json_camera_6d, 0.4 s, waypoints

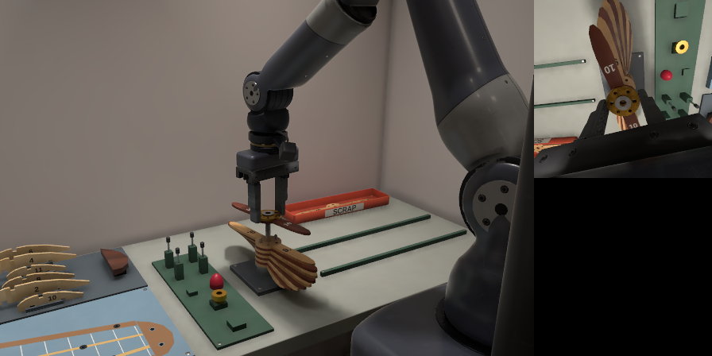R 2 63 939, 0 95 30, -77 20 -61, 49. Base. Camera 476, 0 -95 -30
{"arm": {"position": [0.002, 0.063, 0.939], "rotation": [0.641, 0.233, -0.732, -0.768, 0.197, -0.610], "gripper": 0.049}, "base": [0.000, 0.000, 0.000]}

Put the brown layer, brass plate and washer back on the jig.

{"arm": {"position": [0.002, 0.072, 0.942], "rotation": [0.640, 0.233, -0.732, -0.768, 0.196, -0.610], "gripper": 0.043}, "base": [0.000, 0.000, 0.000]}
